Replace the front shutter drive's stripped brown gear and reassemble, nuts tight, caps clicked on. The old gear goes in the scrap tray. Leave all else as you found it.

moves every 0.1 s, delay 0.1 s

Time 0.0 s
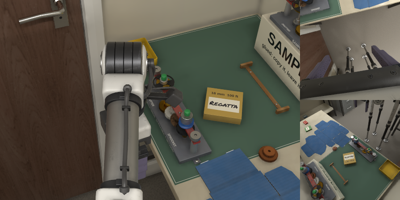C548 R492674374499600501538501408110e485641287

hold
R500497500
R500490500e500491500
R500482500e500482500
R500477500e500477500
R500476500e500477500
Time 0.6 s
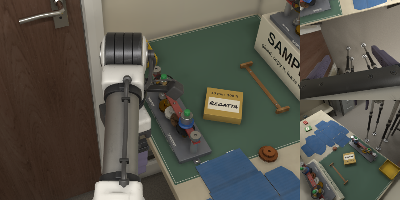C548 R492668374500600501538501408110e485637287

R500478500e500478500
R500483500e500481499
R500492500e500489499
hold
hold
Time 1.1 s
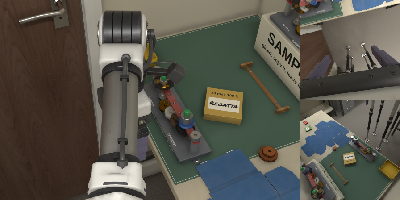C548 R492660374499600501538501408110e485627287

hold
hold
R499501504499492500460
R498503509499484499460
R497507516499482499460
R496509521500482500500
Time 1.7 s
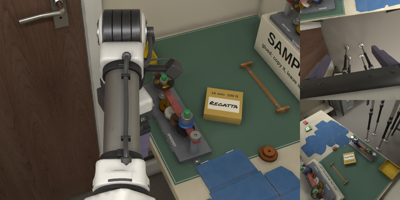C548 R491660376500600500549500413110e487628289

R494511526500481501460
R494512529500481500462e517503527
R494513530500482500500
R493512530500482500500
R493512530500481500500
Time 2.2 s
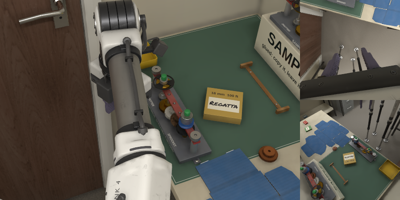C548 R489666388500600499574500432059e497631303

R494513531501482500500
R494513531501482500500
R494512530500481500500e510506531
R494512530500481500500e508505531
R493512530500482500500e507507531
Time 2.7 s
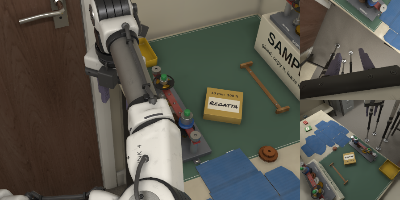C548 R485673406500600500594500466046e504635321

R493513530500482500500e506508532
R494513530500482500500
R494512530501482500500
R494512530501482500500
R494511527500481500500
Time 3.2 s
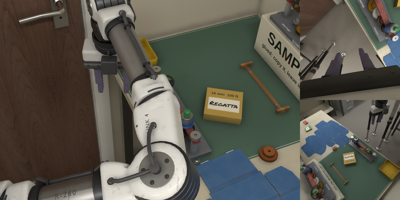C548 R482680421500600499600500496046e508640338

R495510523500481500500
R496507516500482500500e499504517
R498504510500483500500
R499502505501490500500
R499500502501497500500
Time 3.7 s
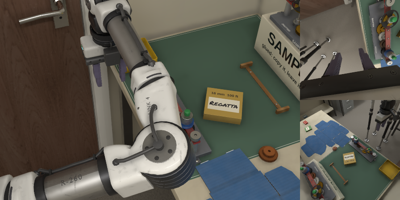C548 R479685434500600499594500534046e508644350

R500500500
hold
B501500500
B508502500
B522506500
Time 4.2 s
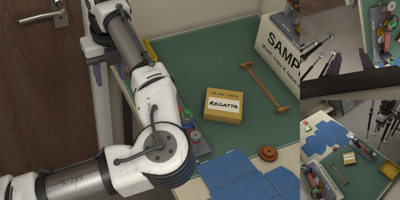C548 R479685434500600500593500536046e508645350

R501501501 B537511500
B548514499
B553515499
B553514500
B547512500
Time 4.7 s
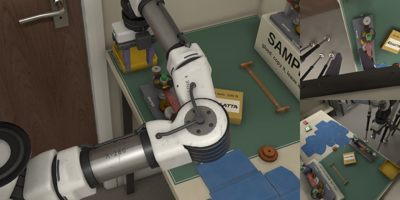C548 R495685447500600500593500536046e524645363

B536510500
B521506500
hold
hold
hold
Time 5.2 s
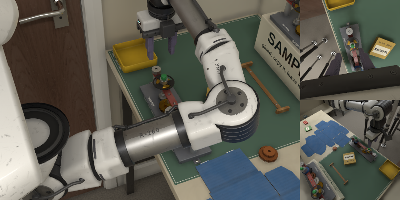C548 R509685458500600500593500536046e538645374

hold
hold
hold
R503514499500500500485
R507529499
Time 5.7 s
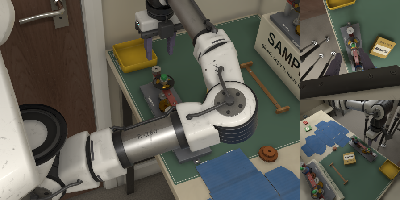C548 R509685457500600500593500536046e538645373

R509535499
R507532499e504515495
R504525499e502510498
R502518500e501506499
R501512500e501505499
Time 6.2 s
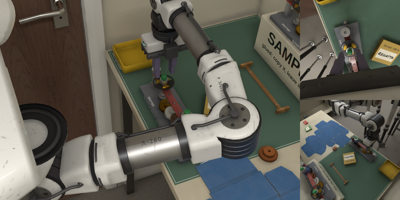C548 R512702457500600500593500536031e540653371

R500508500
R500505500
R500502500
hold
R500499500500500500469
hold
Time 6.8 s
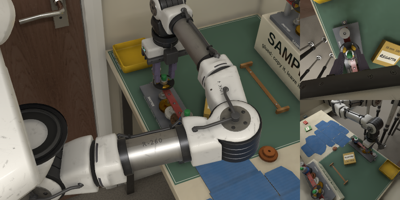C548 R512705457500600500593500536031e540655371

hold
hold
hold
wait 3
R501495500
R500490500
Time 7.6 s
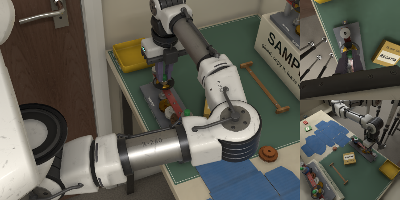C548 R512705457500600500593500536014e540655371

R501482501
R503478503
R509491512
R516503520
R520514524e498506517
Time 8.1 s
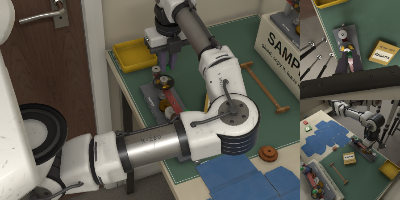C548 R515699460500600500593500536014e540652373

R522522526e498509517
R521530525e498514518
R518536522e498517517
R513537515
R508534510
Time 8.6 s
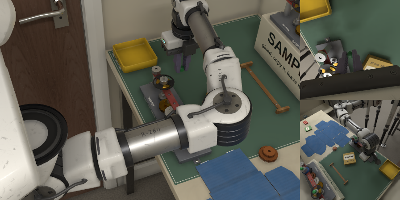C548 R525712472499600500593501536014e538658383

R504529505
R501525502
R500518500
R500512500
R500506499
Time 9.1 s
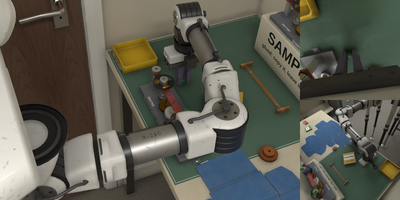C548 R527727475500600500593500536014e538667385

hold
hold
R500501500500500500512
hold
hold
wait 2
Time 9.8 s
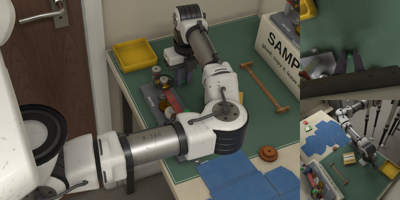C548 R527728475500600500593500536025e539668385

hold
R499499500
R499492500e500493500
R500482500500500500512e499487501
R500468499e499480500
R497457497
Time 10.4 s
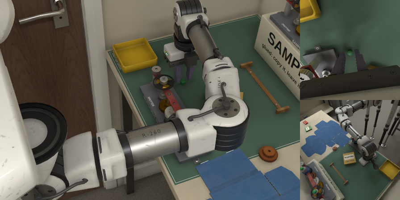C548 R527723475500600500593500536026e538665385

R491452489
R483457480
R478464474e502481480
R475474470e502484478
R477491472e502492481
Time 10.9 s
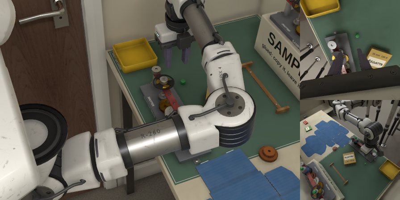C548 R519700465500600501593499536038e539654379

R481507476
R488517486
R494521494
R498519498
R500513499
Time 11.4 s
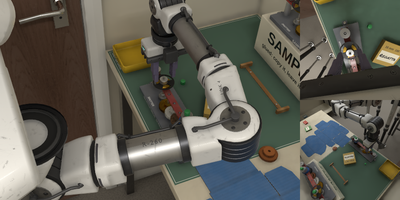C548 R512704457500600501593500536038e540655371

R500506500
hold
hold
R500500500500500500462
hold
hold
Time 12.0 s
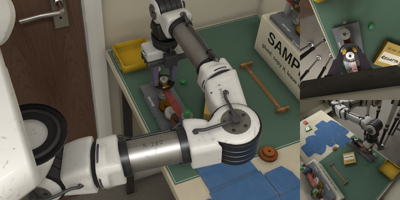C548 R512708457500600500593500536038e541657371

hold
hold
hold
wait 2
R500494500
R500487500
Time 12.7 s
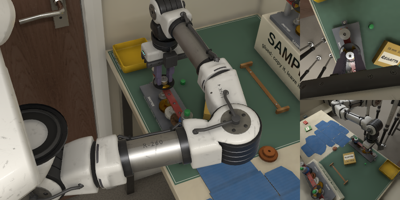C548 R512708457500600500593500536021e541657371

R500478500e498487500
R504473501e497483501
R518481505
R532496508
R536516509
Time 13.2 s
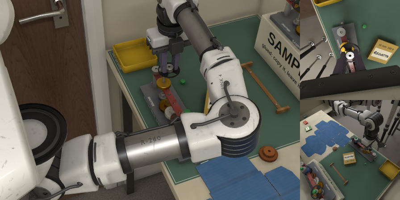C548 R515698458500600500593500536021e540651371

R532531508e502514501
R524537506
R517538504
R510535503
R506531502
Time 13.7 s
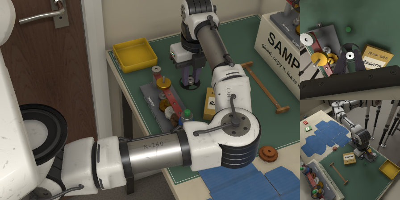C548 R530713461500600500593500536021e541660371

R503526501e501511500
R501521500
R500516500
R500511500
R500505500
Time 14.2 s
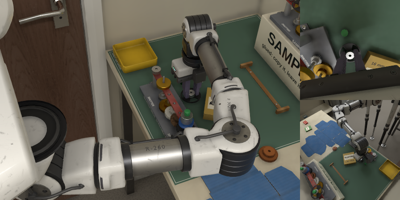C548 R532727462500600500593500536021e541667371

hold
hold
R500502500499500500512
hold
R500502500500500500500
hold
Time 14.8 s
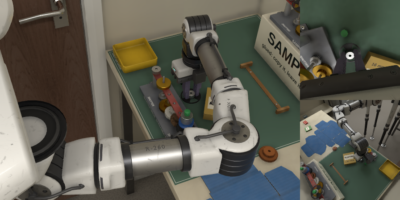C548 R532727462500600500593500536021e541667372

hold
hold
R500495500
R500487500
R500473500
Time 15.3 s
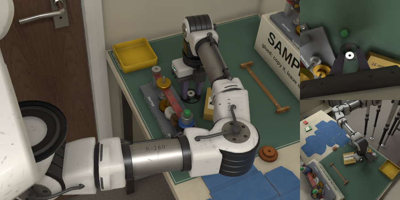C548 R532726462500600500593500536033e541667372

R500460500e499478501
R494452498500500500523e499475499
R484452496e498475499
R473460493
R463472490
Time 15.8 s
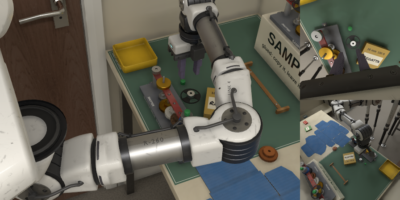C548 R527703461500600500593500536040e541656372

R462489490
R470511493e500502501
R482524496e501508500
R492526498e502511498
R497522499
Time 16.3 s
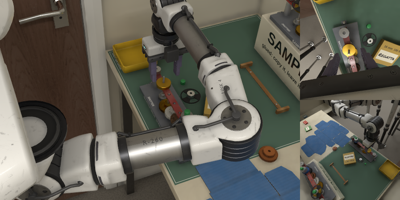C548 R512705457500600500593500536056e540654371

R500516500
R500510500
hold
hold
R500500500500500500474
hold
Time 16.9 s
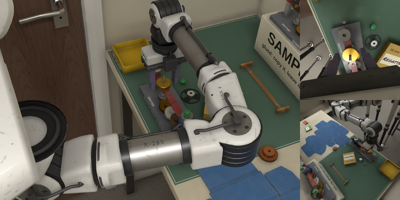C548 R512711457500600500593500536056e541658371

hold
hold
hold
hold
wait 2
R500492500
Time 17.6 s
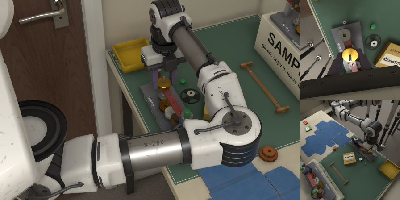C548 R512711457500600500593500536039e541658371

R500483500
R500472500
R498467504
R491476521
R484491539
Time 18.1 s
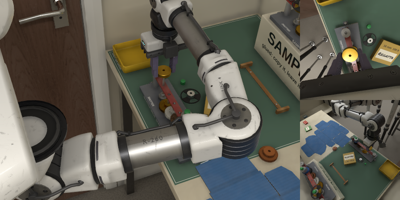C548 R511699458500600500593500536039e540654372

R480507548e486500549
R481518547e485505545
R485529536e489513533
R490538524e494518521
R495542512e498521511
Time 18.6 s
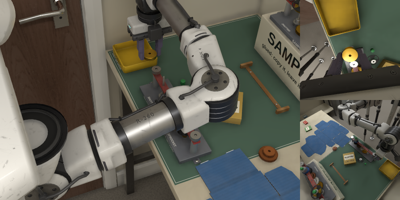C548 R502708480500600499593501536039e534655395

R499539503e501518502
R500532500
R501525500
R500519500
R500513499
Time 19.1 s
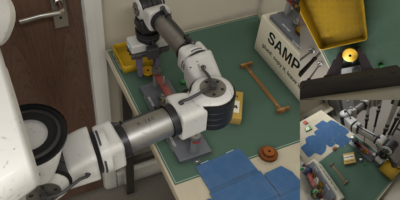C548 R501726482500600500593500536039e534665398

R500506499
hold
R500501500
hold
R500501500500500500512
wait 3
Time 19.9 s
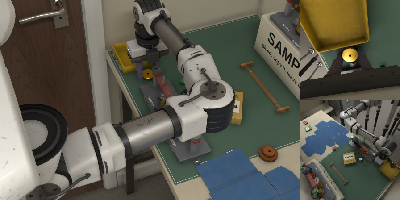C548 R501728482500600500593500536039e534667398

R499500500
R499493500
R499483500
R500470500e500483498
R501461498500501500490e499478499
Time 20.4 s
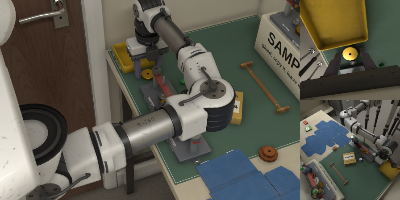C548 R501724482500600500593500536051e534665398

R505460490500508499500e502479491
R509466481500515500500e506483481
R511477475500519500500e508486475
R511488474500520500500e508491474
R509501480500519500500e507498478
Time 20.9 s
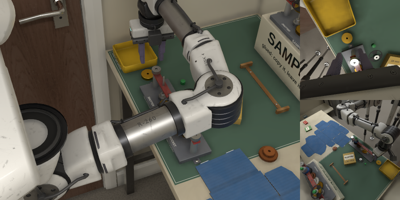C548 R505706475500600500598500518041e536655390

R506510487500518500500e505504486
R503513494500511500500e502504495
R501511499500507500500
R500506500500523500500
R500502500500540500500e499496501
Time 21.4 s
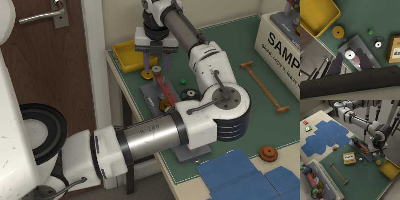C548 R507710469500600500600500491041e538656383

R500500500500530500500
R500500500500511500500
R500500500500502500500
R500500500500500500474
hold
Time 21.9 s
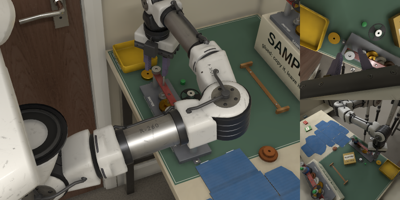C548 R507710469500600500588500453041e538655384

hold
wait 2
R500500500
hold
hold
R500500500500479500500
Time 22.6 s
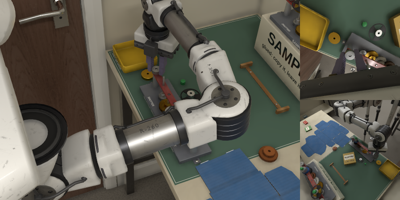C548 R507710469500600500588500453024e538655384

R500500500500457500500e501504499
R500500500499449500500
R500500500499449500500
R500500500499448500500e501507500
R500500500499448500500
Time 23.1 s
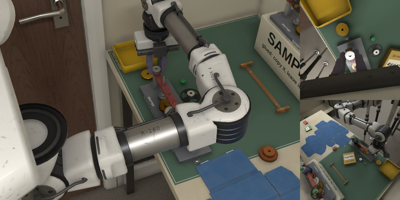C548 R507710469500600500595500530024e538658384

R500500500499448500500e500503501
R500500500500448501500
R501500500500449501500e500505501
R501500500499449500500
R501500500499449500500e500503501
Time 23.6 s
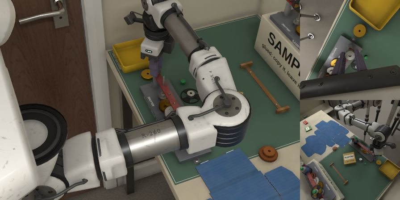C548 R507710469500600500529500596024e538661384

R501500500499448500500
R501500500499448500500e500503501
R501500500499449500500
R501500500499449500500e500503501
R501500501499448500500
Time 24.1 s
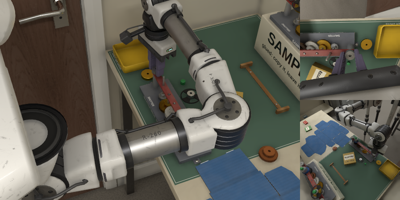C548 R507710469500600500437500578024e538663384

R500500501499448500500e500503501
R500501501500449500500
R500501501500449500500e500501500
R500501501500452500510
R500501501500470500500
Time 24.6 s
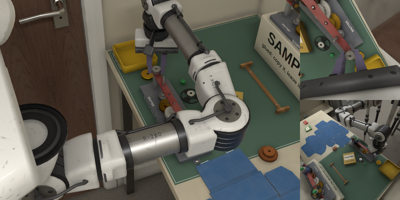C548 R507710469500600500400500502024e538665385

R500501501500489500500
hold
R500500500
hold
R500500500500504500500
R500500500500523500500
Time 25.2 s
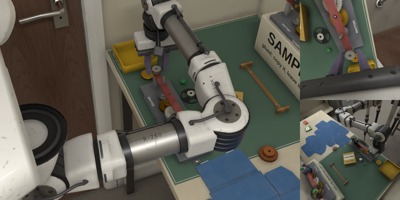C548 R507710469500600500403500475034e538666385

R500500500500544500500e500497500
R500500500500554500500
R500500500500556500500e500494499
R500501500501556499500
R500500499501555499500e500493498
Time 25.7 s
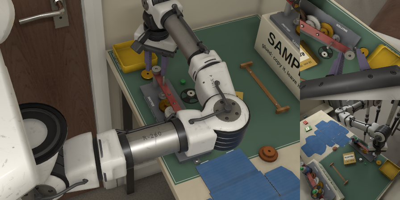C548 R507710469500600500413500549034e538664385

R500499500500555500500
R500499500500556500500
R500500500501556500500e500496499
R500501500501555500500
R500500500500555500500e500494499
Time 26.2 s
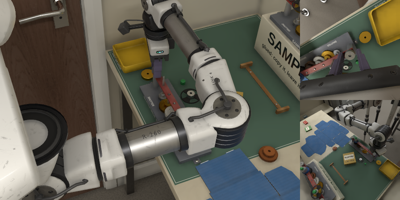C548 R507710469500600500498500600034e538662384

R500500500500556500500
R500500500500556500500e500493498
R500500500501555500500
R500500500500555499500e499492500
R500500500500556500500
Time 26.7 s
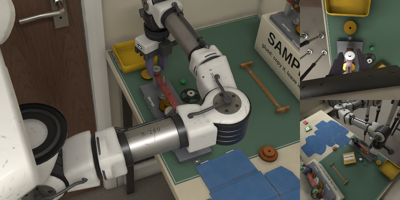C548 R507710469500600500586500552034e538659384

R500500500501556500500e499493500
R500500500501556500500
R500500500500555500500e499491499
R500500500500555500500
R500499500500556499500e498491501
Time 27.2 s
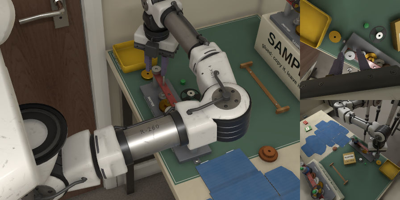C548 R507710469500600500588500452034e538655383

R500500500501556500500
R500500500501555500500e499490497
R500500500501555500500
R500500500500556500500e498489499
R500500500500556500500
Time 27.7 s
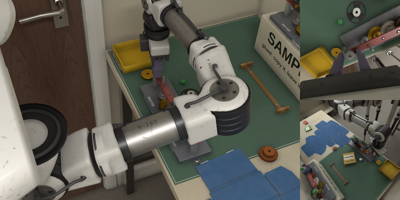C548 R507710469500600500513500401034e537650383

R500500500500556499500e497488500
R500500500501552499500
R500500500501532500500
hold
R500500500500502500500
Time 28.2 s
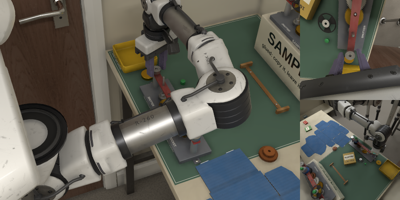C548 R507710469500600500424500435034e536645383

R500499500500500500481
hold
hold
hold
hold
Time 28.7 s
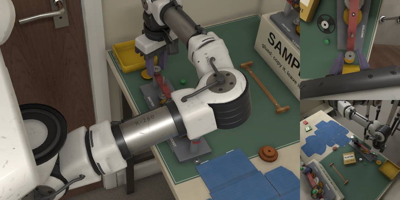C548 R507710469500600500422500437034e536645383

hold
hold
hold
R500500501500477500500e500501501
R500500501500454500500
R500500500499445500500
